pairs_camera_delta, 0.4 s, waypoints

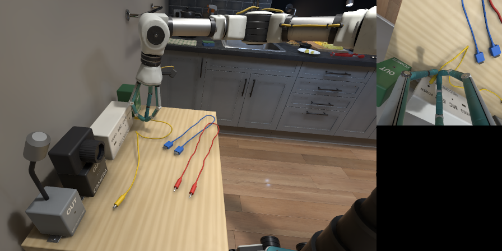R -153 -26 700, -20 79 58, -2 58 -81, 1, tips 0 -10 198, 2 2 199, -7 4 197. Camera 445, 6 -81 -58

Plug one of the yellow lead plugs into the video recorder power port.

position x=-4 y=-1 z=-2 rotation rx=-0.3 ry=+0.5 rz=-0.7 grip=-1 thumb thumb_x=+0 thumb_y=+9 thumb_z=-3 index index_x=-14 index_y=-9 index_z=-7 middle middle_x=+10 middle_y=-5 middle_z=-4
